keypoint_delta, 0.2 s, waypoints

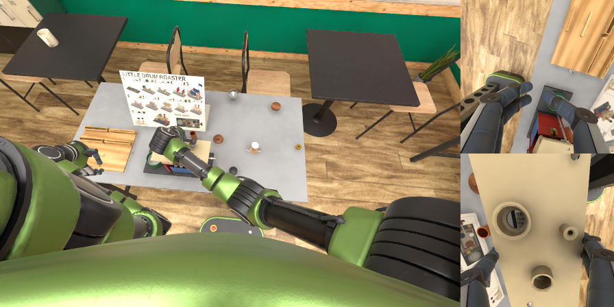R -218 795 368, -2 100 0, -10 -1 -99, 120, tips 0 -65 146, 12 71 147, -12 71 147. L -525 725 265, 0 100 0, -9 0 100, 15, tips 0 17 145, 12 -16 147, -12 -16 147. Base. Camera 957, 0 91 40, 100 0 0

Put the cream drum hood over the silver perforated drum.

R500504500498500485501500515t500528503i500479505m500478505 L500500500t500500500i500500500m500500500 B500500500
